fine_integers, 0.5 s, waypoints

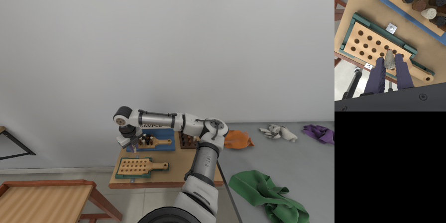R 606 194 134, 1 -1 -100, 75 -67 1, 17. Base. Camera 257 4 650, 80 3 -60, 4 -100 0
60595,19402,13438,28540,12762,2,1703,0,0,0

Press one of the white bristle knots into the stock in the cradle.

58196,26370,13439,28540,12870,45,0,-4,0,0
